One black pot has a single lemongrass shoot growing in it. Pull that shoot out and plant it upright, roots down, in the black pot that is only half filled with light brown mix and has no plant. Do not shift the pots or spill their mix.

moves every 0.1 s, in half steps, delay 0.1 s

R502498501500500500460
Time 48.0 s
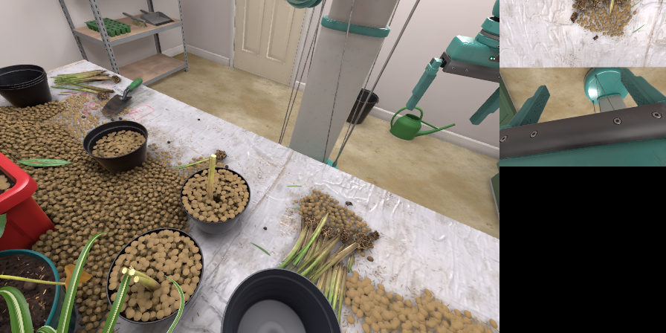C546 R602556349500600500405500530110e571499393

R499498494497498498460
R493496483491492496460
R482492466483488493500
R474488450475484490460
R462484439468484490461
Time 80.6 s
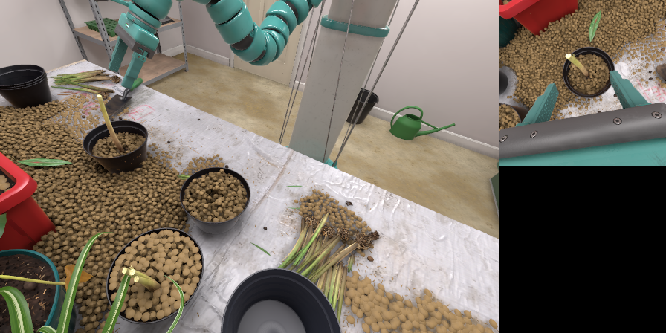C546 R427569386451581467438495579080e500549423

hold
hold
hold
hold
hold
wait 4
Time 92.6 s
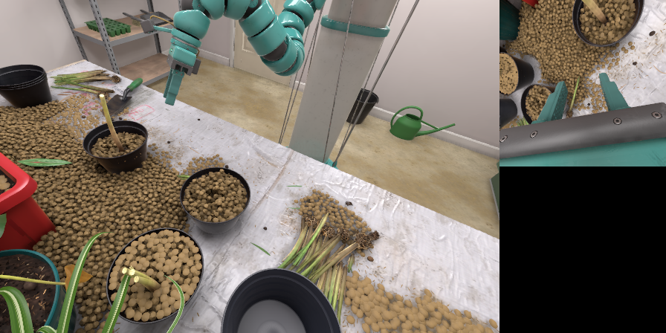C546 R459583383469587461471531591050e526554418

R585534493485522473500
R582532494485524475500
R583532492485524475500
R583532492485522473500
R582530494485522473500e556518510
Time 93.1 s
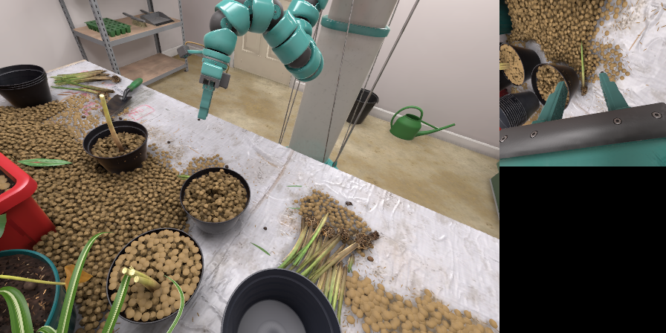C546 R481592382481587454500547588050e543557418

R578528493487520476500e556520510
R561524496491518482500e546518510
R542516495492512487500e530512509
R521506498e511510505
hold
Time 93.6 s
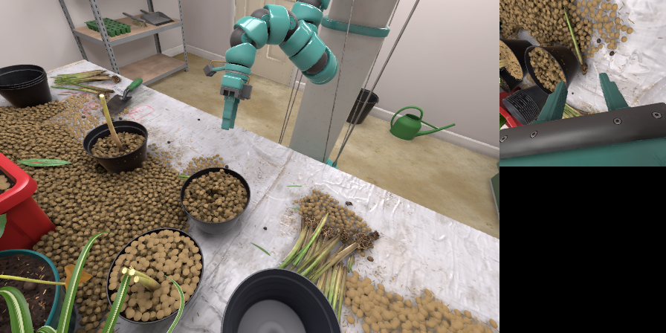C546 R494598380488585448519553582050e554561421

hold
hold
R503498502500500500500
hold
hold
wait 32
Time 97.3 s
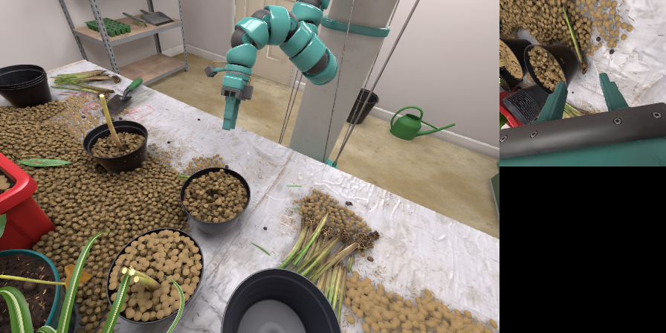C546 R495598380488585448519553583050e553561421

hold
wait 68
R499508494499500502473
R497522486e495528507
R496540478495498504500e495546514
R493556471491496506500e497558522
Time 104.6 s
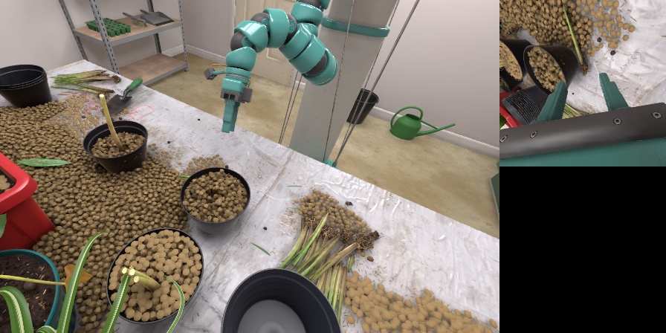C546 R494601378487584448518554582050e553566422

R492568463487496508500e493576527
R492572455486496510500e492578526
R492568455489496509500e491566520
R492554458490496508500e486556517
R493540471e485542511
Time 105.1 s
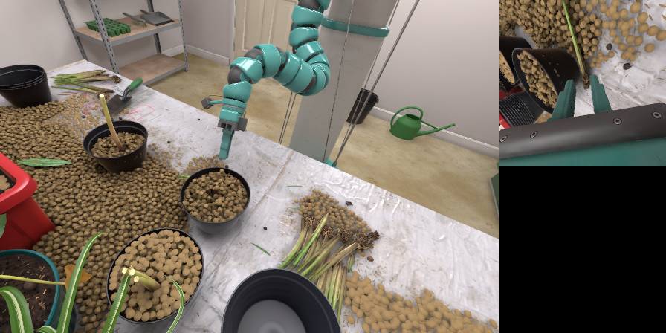C546 R491619367484578440511562577023e550584428

R498526482e489522505
R498510489e496506499
hold
hold
hold
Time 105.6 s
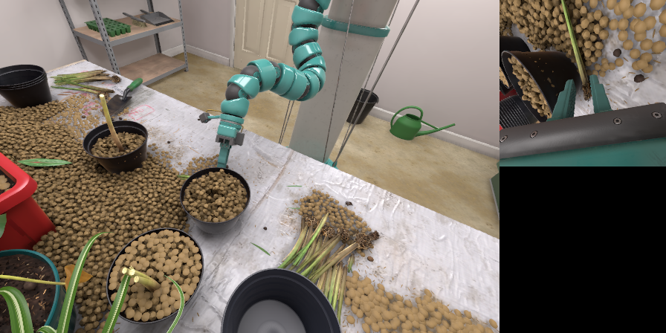C546 R490624363484577438510564576023e549586428

hold
hold
hold
hold
hold
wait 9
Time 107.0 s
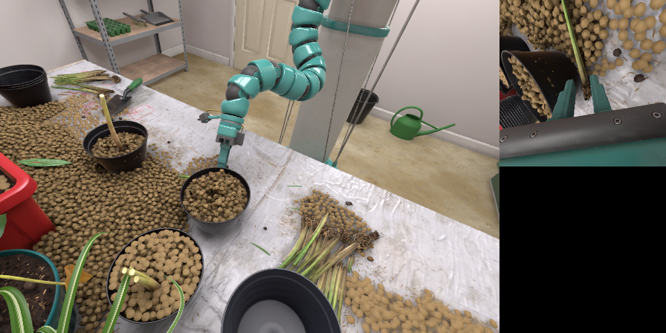C546 R490624363484577438510564576023e549586428

hold
hold
hold
hold
hold
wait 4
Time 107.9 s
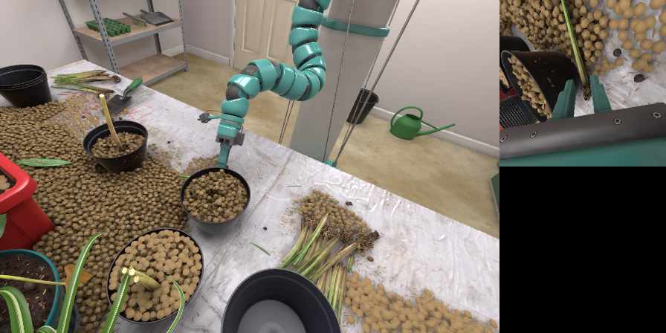C546 R490624363484577438510564576023e549586428

hold
hold
hold
hold
hold
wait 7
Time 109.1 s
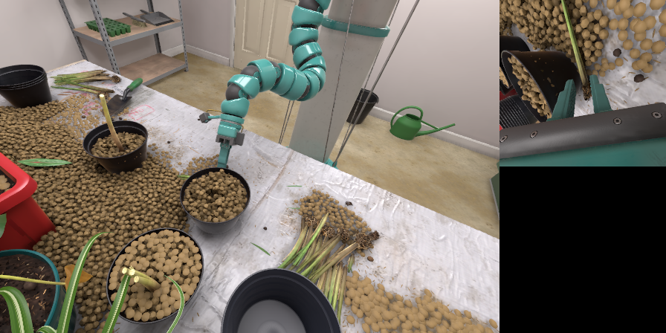C546 R490624363484577438510564576023e549586428

hold
hold
hold
hold
hold
hold
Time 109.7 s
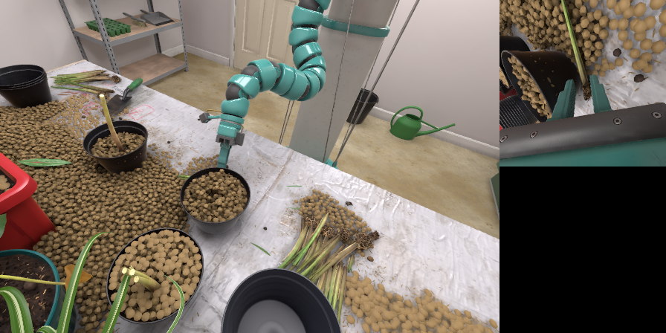C546 R490624363484577438510564576023e549586428

hold
R499508494500500500497
R496520485
R495526479
R492524480
R495522482
R496516488
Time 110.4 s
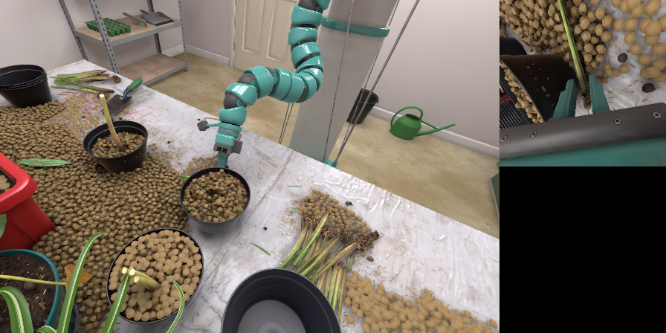C546 R489630359484577438510564577020e546589427

R497508493
hold
hold
hold
R502498501500500500489
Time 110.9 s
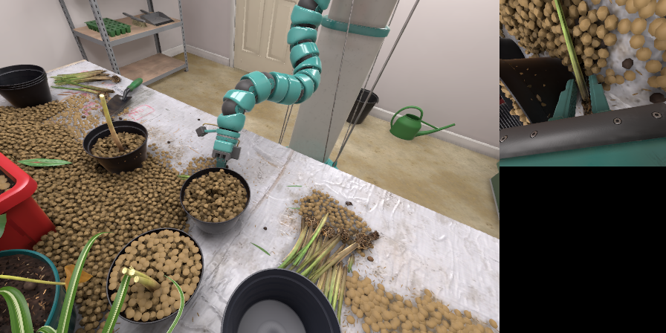C546 R488632357484577438510564576020e545590427

hold
hold
hold
hold
hold
